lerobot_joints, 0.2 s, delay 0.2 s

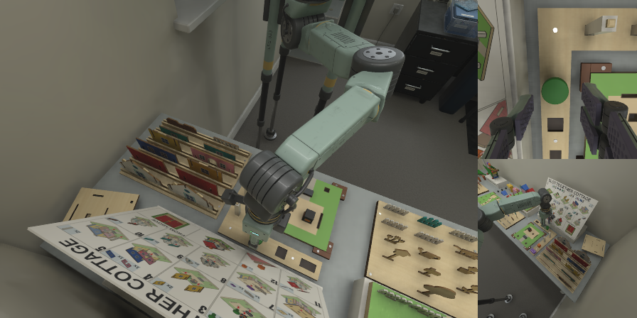R joints -44 103 93 67 77 92 69, 847 117 76, 0 0 -100, -100 1 0, 50. Torso joints 608. Base. Camera 1011 145 621, -50 -24 -83, -43 90 -1
{"j1.pos": -44.5, "j2.pos": 103.1, "j3.pos": 93.4, "j4.pos": 66.8, "j5.pos": 76.6, "j6.pos": 92.2, "j7.pos": 68.5, "grip.pos": 42, "t1.pos": 607.9, "forward.pos": 0.0, "left.pos": 0.0, "turn_left.pos": 0.0}

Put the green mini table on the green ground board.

{"j1.pos": -44.4, "j2.pos": 102.4, "j3.pos": 93.9, "j4.pos": 67.3, "j5.pos": 77.2, "j6.pos": 91.0, "j7.pos": 68.0, "grip.pos": 42, "t1.pos": 607.9, "forward.pos": 0.1, "left.pos": 0.1, "turn_left.pos": 0.0}
